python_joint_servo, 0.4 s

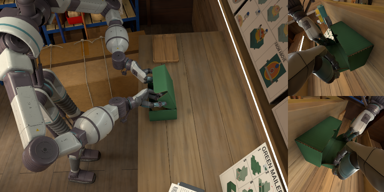R joints 50 59 -77 117 135 27 -159, 659 -148 146, 98 -6 -17, 6 100 -1, 0, tips 22 43 152, 32 62 153, 8 63 154. L joints 59 46 -92 121 -37 -57 13, 633 57 141, 95 27 -17, -27 96 0, 0, tips 22 -45 152, 33 -63 153, 9 -66 154. Torso joints 561. Base. Camera 693 -1173 1278, -9 68 -73, 100 7 -5
right.servo_j([0.877, 1.025, -1.343, 2.049, 2.349, 0.464, -2.779])
right.gripper.move(0.000)
right.move_thumb(0.022, 0.043, 0.152)
right.move_index(0.032, 0.062, 0.153)
right.move_middle(0.008, 0.063, 0.154)
left.servo_j([1.031, 0.796, -1.599, 2.107, -0.642, -0.991, 0.234])
left.gripper.move(0.000)
left.move_thumb(0.022, -0.045, 0.152)
left.move_index(0.033, -0.063, 0.153)
left.move_middle(0.009, -0.066, 0.154)
torso.move(0.561)
base.move(0.000, 0.000, 0.000)

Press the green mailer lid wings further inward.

right.servo_j([0.955, 0.980, -1.448, 2.067, 2.410, 0.620, -2.816])
right.move_thumb(0.022, 0.053, 0.150)
right.move_index(0.032, 0.056, 0.151)
right.move_middle(0.008, 0.058, 0.151)
left.servo_j([1.021, 0.721, -1.583, 2.084, -0.612, -1.103, 0.201])
left.move_thumb(0.022, -0.053, 0.150)
left.move_index(0.032, -0.058, 0.151)
left.move_middle(0.009, -0.061, 0.152)
